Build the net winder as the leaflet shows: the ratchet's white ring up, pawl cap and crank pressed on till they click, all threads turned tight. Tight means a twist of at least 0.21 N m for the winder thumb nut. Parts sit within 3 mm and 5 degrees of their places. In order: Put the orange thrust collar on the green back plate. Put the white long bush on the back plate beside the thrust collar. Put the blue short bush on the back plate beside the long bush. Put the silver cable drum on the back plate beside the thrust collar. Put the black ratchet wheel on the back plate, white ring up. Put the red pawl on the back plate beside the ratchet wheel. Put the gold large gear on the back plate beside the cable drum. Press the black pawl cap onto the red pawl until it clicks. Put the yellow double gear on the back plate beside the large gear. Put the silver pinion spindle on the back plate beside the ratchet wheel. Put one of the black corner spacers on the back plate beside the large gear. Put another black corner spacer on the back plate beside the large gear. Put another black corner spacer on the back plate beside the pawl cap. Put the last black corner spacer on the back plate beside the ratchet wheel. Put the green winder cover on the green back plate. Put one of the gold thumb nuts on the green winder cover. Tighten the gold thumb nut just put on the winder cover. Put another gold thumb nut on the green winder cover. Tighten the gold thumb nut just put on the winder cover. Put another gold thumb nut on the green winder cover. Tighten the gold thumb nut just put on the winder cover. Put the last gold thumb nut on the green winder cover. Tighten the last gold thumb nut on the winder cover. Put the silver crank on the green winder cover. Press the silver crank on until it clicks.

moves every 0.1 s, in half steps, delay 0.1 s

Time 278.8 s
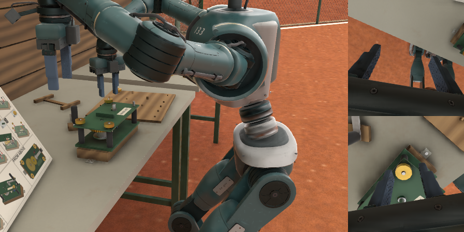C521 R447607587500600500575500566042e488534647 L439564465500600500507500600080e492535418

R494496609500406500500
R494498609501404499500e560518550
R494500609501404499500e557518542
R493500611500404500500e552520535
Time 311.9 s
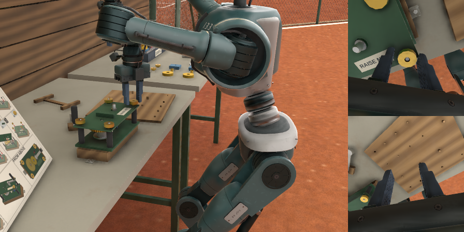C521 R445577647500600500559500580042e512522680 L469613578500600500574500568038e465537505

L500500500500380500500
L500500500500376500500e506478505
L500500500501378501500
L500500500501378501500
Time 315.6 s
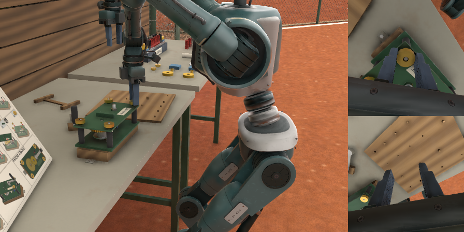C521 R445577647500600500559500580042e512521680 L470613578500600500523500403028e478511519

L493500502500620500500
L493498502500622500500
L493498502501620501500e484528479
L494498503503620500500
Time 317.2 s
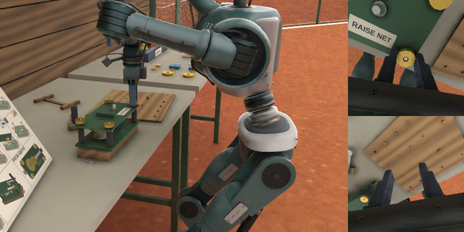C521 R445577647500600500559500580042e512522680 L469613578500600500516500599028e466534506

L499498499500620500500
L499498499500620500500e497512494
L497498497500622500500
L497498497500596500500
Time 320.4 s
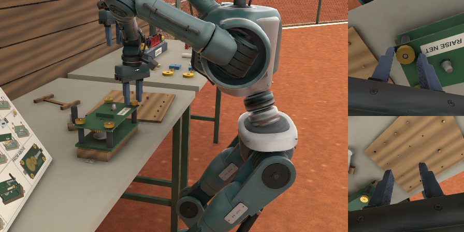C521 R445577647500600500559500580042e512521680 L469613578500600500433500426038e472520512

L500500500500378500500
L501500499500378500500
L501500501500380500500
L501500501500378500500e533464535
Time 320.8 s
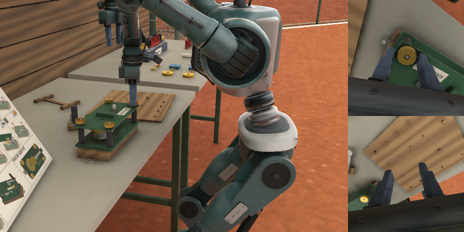C521 R445577647500600500559500580042e512521680 L469613578500600500515500401038e476513517

L500500500500380500500
L500500500500388500481
L500500500500430500500
hold
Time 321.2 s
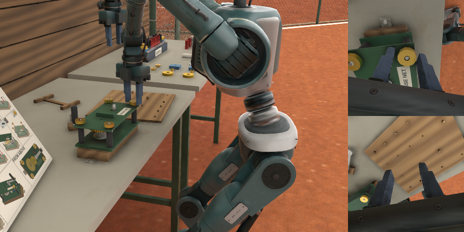C521 R445577647500600500559500580042e512522680 L469613578500600501586500448033e483506524

L499500501500496500500
L499500501500508500500
L499500501500550500500
L499500501500596500500
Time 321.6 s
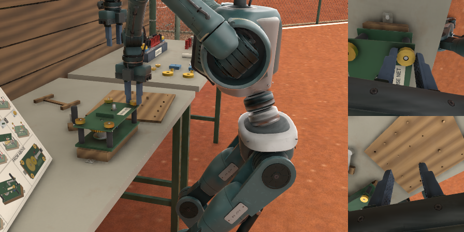C521 R445577647500600500559500580042e512522680 L469613578500600500590500457028e484505525

L497498500500620500500
L496498502500624500500
L496498502500622500500
L496498502500622500500
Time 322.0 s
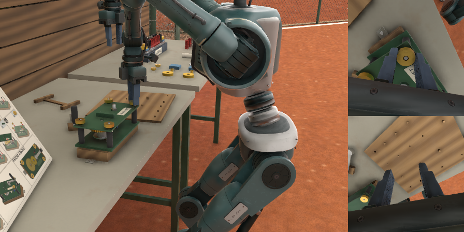C521 R445577647500600500559500580042e512522680 L469613578500600500535500406028e478511519

L496498502500622500500
L496498502500622500500
L496498502501622499500e482530478
L496498502503622500500
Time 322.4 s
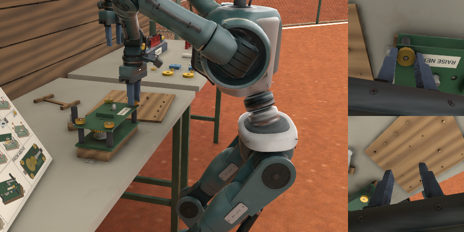C521 R445577647500600500559500580042e512522680 L470613578500600500450500414028e473518513

L496498502503622500500
L496498502501624501500
L496498502500622500500e488526486
L496498502501622499500
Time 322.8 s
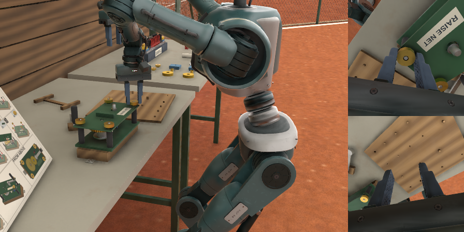C521 R445577647500600500559500580042e512522680 L470613578500600500401500485028e469525510

L496498502501622499500
L496498502501622499500e492520488
L496498502500622500500
L496498502500622500500
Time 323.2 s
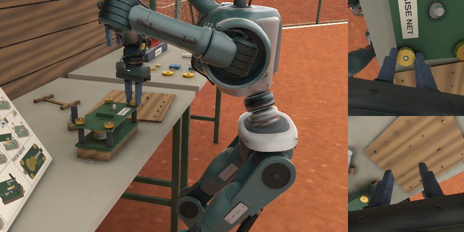C521 R445577647500600500559500580042e512521680 L470613578500600500426500567028e467530507

L496498502500622500500
L496498502500624500500e495516493
L497498500500622500500
L496498499500622500500
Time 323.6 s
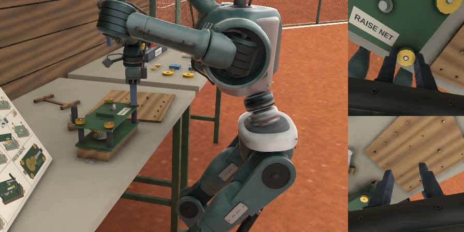C521 R445577647500600500559500580042e512522680 L470613578500600500505500600028e466534506

L496498499500622500500
L496498499500620500500e497512494
L496498499500622500500
L496498499500614500500
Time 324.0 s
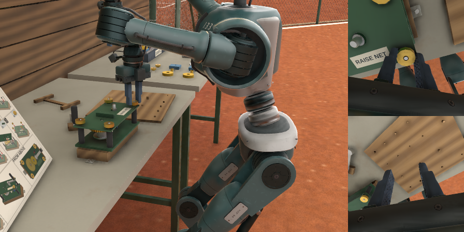C521 R445577647500600500559500580042e512521680 L470613578500600500581500559028e465538505

L496498499500574500500
hold
hold
L496496499500500500500
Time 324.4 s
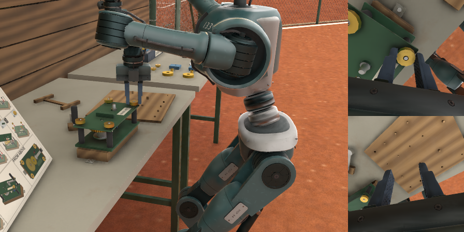C521 R445577647500600500559500580042e512521680 L470613578500600500600500509028e465540504

L496496499500500500510
hold
hold
hold
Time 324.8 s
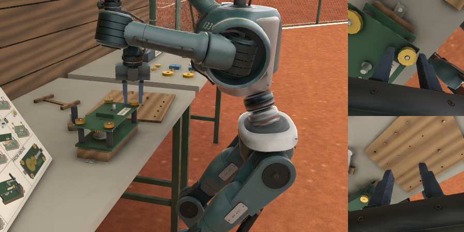C521 R445577647500600500559500580042e512521680 L469613578500600500600500509038e465540504

L500500500500492500500
L500502500500450500500e501492501
L500502500500406500500
L500500500500384500500
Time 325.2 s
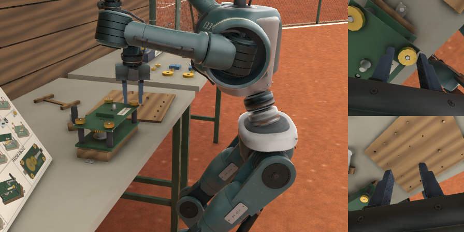C521 R445577647500600500559500580042e512521680 L469613578500600500597500523038e465539504

L500500500500380500500e504482504
L500500500500380500500
L501498501500378500500
L500500500500378500500
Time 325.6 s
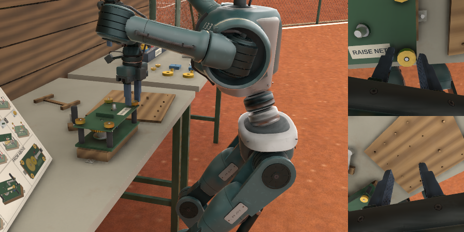C521 R445577647500600500559500580042e512522680 L469613578500600500546500589038e465536505

L500500500501378501500e506478508
L500500500500378500500
L500500500500380500500
L500500500500380500500
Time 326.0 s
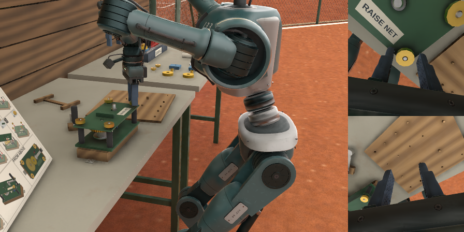C521 R445577647500600500559500580042e512521680 L469613578500600500460500591038e467532506

L500500500500380500500e509474511
L501500501500378500500
L501500501499380501500
L500500500500380500500
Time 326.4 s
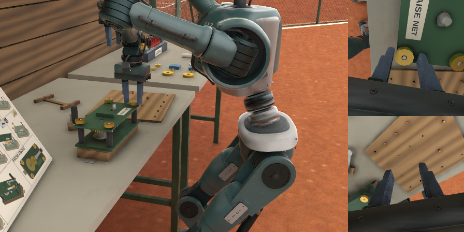C521 R445577647500600500559500580042e512521680 L469613578500600500404500527038e468527508

L500498500500378500500
L501500499500378500500e515468516
L500500500499378501500
L500500500499380501500
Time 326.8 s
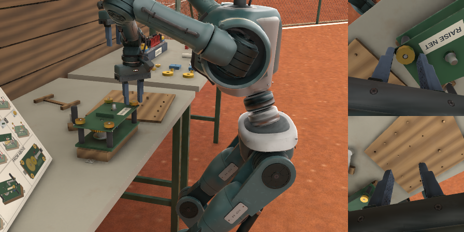C521 R445577647500600500559500580042e512521680 L469613578501600500419501442038e471522511

L500500500500378500500
L500500500500378500500
L501500501500380500500
L501498501500380500500
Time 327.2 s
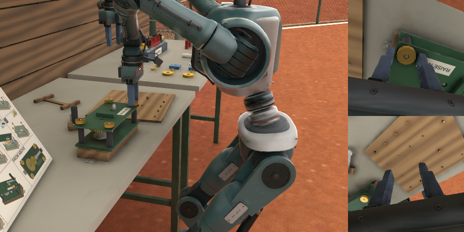C521 R445577647500600500559500580042e512521680 L469613578500600500493500400038e474515515

L500500500500380500500e531462534
L500500500499378501500
L500500500499386501481
L500500500500430500500
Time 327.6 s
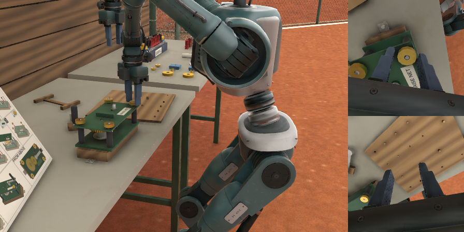C521 R445577647500600500559500580042e512521680 L469613578500600500573500432038e481508522

L500500500500474500500
hold
L499500501500508500500
L499500501500550500500
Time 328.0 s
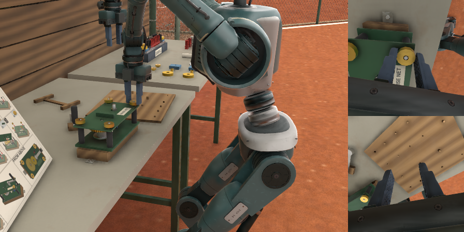C521 R445577647500600500559500580042e512521680 L469613578500600500591500459028e484505525

L499500501500596500500
L497500500501620499500
L496500502501624499500
L496498502500622500500
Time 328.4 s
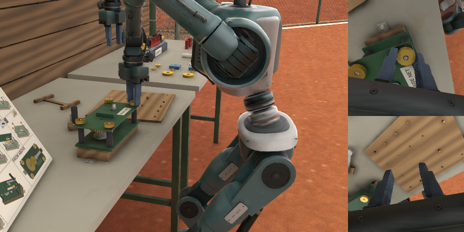C521 R445577647500600500559500580042e512521680 L469613578500600500555500416028e479509520

L496498502501624501500
L496498502501624501500
L496498502500624500500
L496498502501624499500
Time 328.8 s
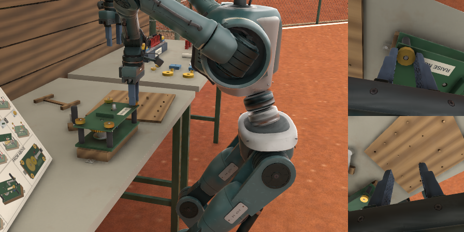C521 R445577647500600500559500580042e512521681 L470613578500600500470500405028e473517514

L496498502501624499500
L496498502503624500500e488526483
L496498502503624500500
L496498502503624500500
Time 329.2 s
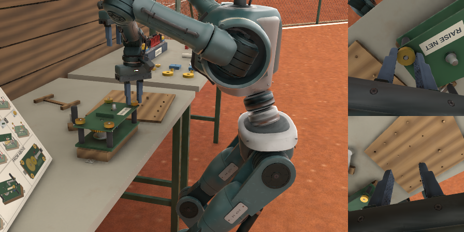C521 R445577647500600500559500580042e512521680 L470613578500600500407500463028e470524510

L496498502501624499500
L496498502500622500500e491524489
L496498502500624500500
L496498502500624500500
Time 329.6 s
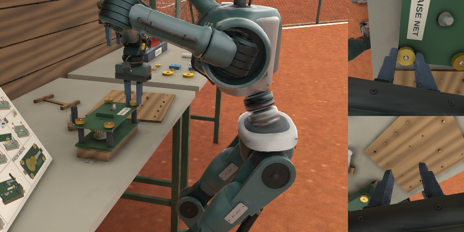C521 R445577647500600500559500580042e512521680 L470613578500600500413500549028e467529508

L496498502500622500500e494518492
L496498502500622500500
L496498502500622500500
L496498499500622500500
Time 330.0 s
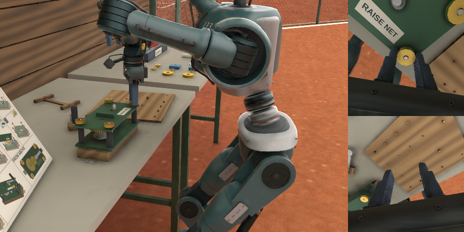C521 R445577647500600500559500580042e512521680 L470613578500600500483500598028e466533506

L496498499500622500500e497514494
L496498499500624500500
L496498499500622500500
L496498499500622500500
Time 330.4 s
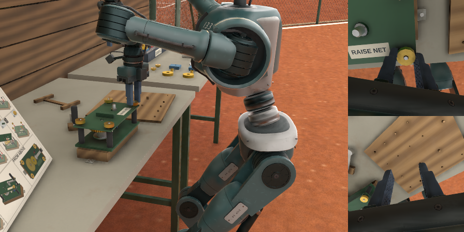C521 R445577647500600500559500580042e512521681 L470613578500600500566500575028e465537505

L496498499500614500500e498510496
L496498499500572500500
L496498499500528500500
hold
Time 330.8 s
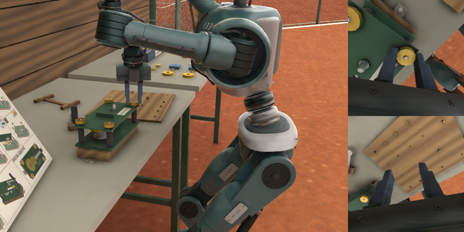C521 R445577647500600500559500580042e512522680 L470613578500600500599500511028e465540504

hold
L496498499500500500510
hold
hold
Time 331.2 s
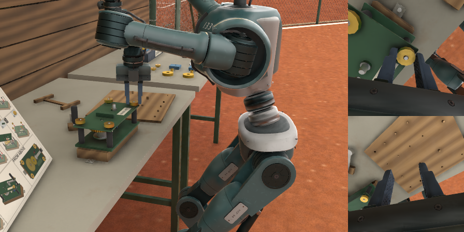C521 R445577647500600500559500580042e512521680 L469613578500600501600500509032e465540504

hold
L500500500500494500500
L500500500500458500500
L500500500500418500500
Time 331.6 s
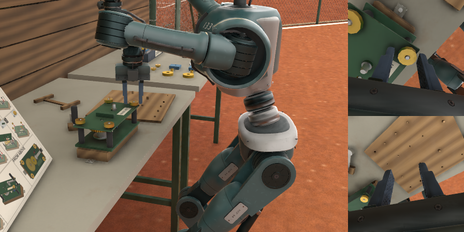C521 R445577647500600500559500580042e512521680 L469613578500600501599500511038e465540504

L500498500500396500500
L500500500500392500500e503484506
L500500500500392500500
L500500500500392500500
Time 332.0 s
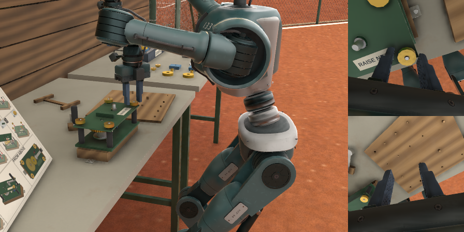C521 R445577647500600500559500580042e512521680 L469613578500600500571500570038e465538505

L500500500500392500500
L500500500500392500500e505482507
L500500500500392500500
L500500500500394500500
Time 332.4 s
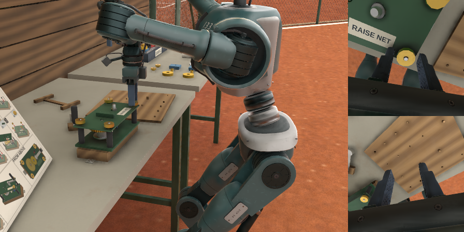C521 R445577647500600500559500580042e512521680 L469613578500600500500500600038e466535506

L500500500500392500500
L500498500501394501500e507478507
L500500500501392501500
L501500501500394500500
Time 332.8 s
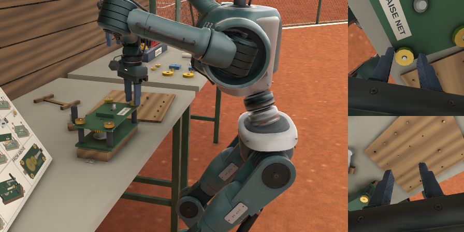C521 R445577647500600500559500580042e512521680 L469613578500600500429500571038e467531507

L501500501500394500500
L500500500500400500481e509476511
L500500500500434500500
hold
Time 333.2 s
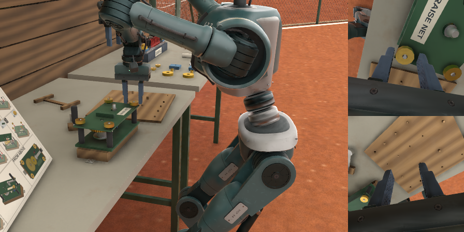C521 R445577647500600500559500580042e512521680 L469613578500600501400500502035e468526508

hold
L496500502500508500500
L496500502500542500500
L496500502500580500500
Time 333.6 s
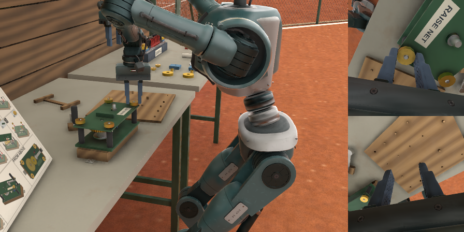C521 R445577647500600500559500580042e512521680 L470613578501600500400501493028e469526509

L494500500500602500500
L494500500500606500500
L494500500500606500500e495514493
L494500500500606500500
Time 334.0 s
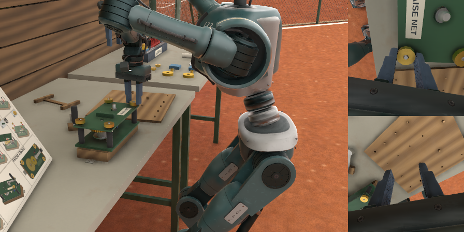C521 R445577647500600500559500580042e512521680 L470613578500600500416500554028e467530507

L494500500500606500500
L494498500500606500500
L494498500500606500500
L494498500500608500500e497512494
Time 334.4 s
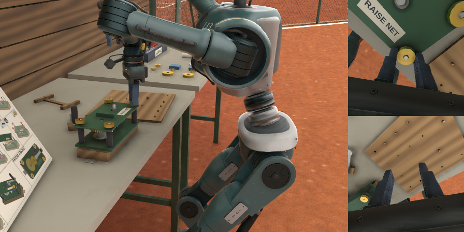C521 R445577647500600500559500580042e512521680 L470613578500600500476500597028e466534506

L494498500500606500500
L494498500501598501500
L494498500501566501500
hold
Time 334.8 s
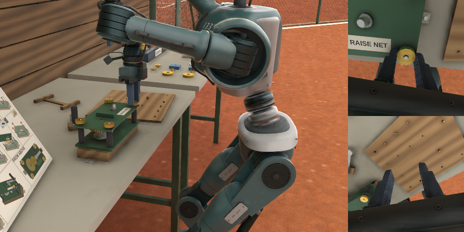C521 R445577647500600500559500580042e512522680 L469613578501600500547500588029e465537505

hold
hold
L499498499500506500510
L499498499500506500507
